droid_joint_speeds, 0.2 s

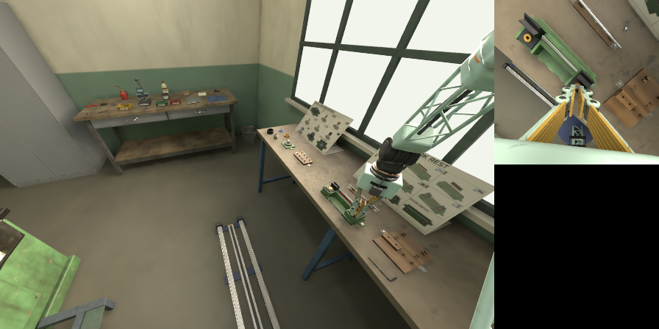R joints -3 36 117 0 27 8, 703 36 78, 0 0 -100, -10 -100 0, 7. Torso joints 147. Base. Camera 54 252 728, 68 38 -63, 49 -87 0

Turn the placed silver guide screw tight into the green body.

[-0.02, 0.00, -0.01, -0.03, 0.01, 1.56, 1.00, 0.000, 0.000, 0.000, 0.00]
